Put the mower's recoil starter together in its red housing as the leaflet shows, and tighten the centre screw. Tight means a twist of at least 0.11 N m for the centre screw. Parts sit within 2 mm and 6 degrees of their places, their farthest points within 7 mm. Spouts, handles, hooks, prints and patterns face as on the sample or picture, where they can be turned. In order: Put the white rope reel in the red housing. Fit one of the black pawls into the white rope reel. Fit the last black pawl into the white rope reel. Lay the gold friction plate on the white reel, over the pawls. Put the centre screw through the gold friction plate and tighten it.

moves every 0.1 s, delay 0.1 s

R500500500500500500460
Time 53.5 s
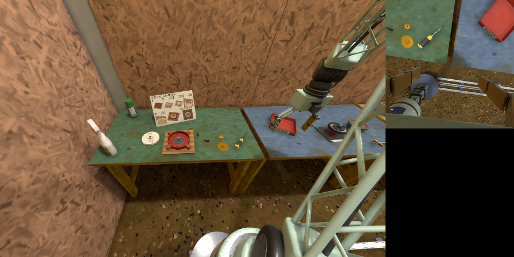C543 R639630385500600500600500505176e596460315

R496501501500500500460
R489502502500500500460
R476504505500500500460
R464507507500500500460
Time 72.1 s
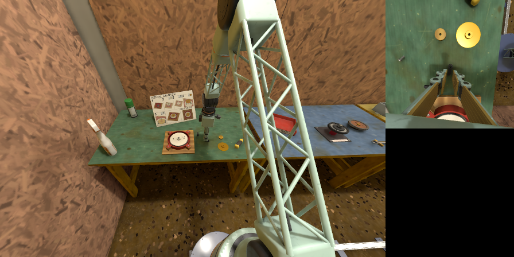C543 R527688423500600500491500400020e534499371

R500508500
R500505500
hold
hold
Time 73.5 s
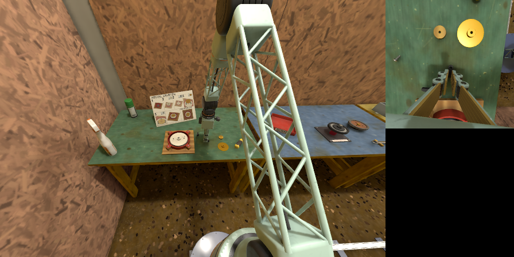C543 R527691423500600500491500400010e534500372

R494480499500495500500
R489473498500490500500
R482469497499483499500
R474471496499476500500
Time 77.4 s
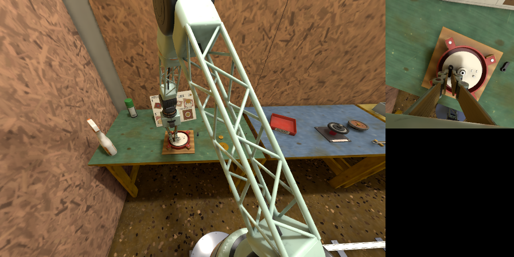C543 R465682415500600500596500528010e495498358

R500500500
hold
hold
hold
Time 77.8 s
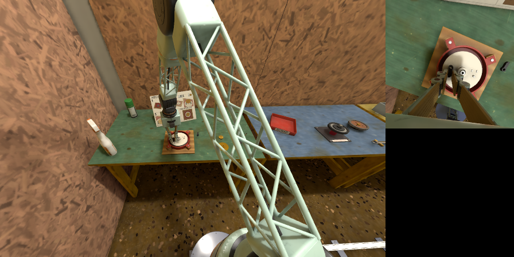C543 R465682415500600500596500529015e494498358

R501496500
R503491502
R509487506500502500500
R518486512500504500520
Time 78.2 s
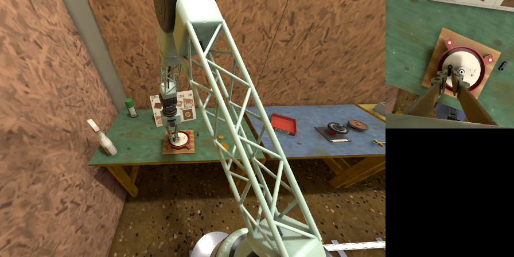C543 R466679416500600501596500528015e496496357

R530487519499506500500
R540490525499508500500
R547496530500509500500
R550499531500509499500
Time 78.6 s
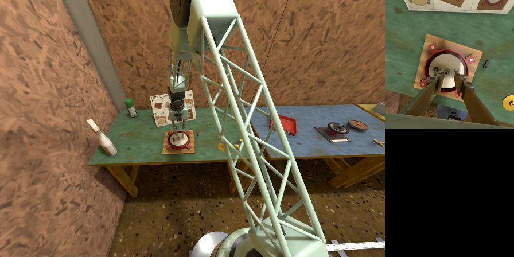C543 R482674426499600500599501517035e508495361

R551500533501510499500
R550503532501510499500
R545508528501508499500
R537512524501507499500
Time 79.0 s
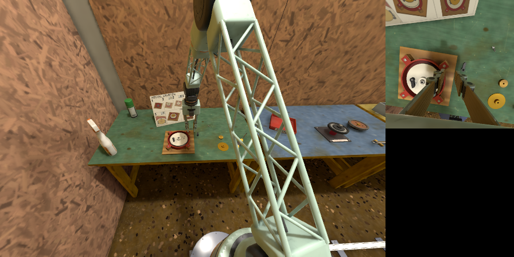C543 R502676439499600499600501504035e521499368

R527516518501505499500
R519518512501504499500
R511516507
R506510504
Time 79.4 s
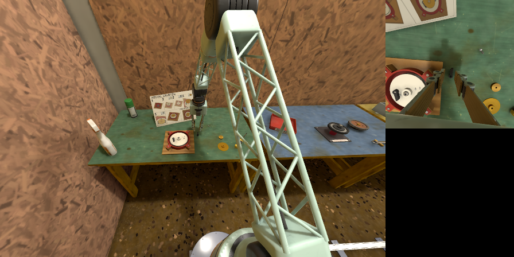C543 R511682444499600499600501498035e527505374

hold
R500502501501501499500
hold
hold
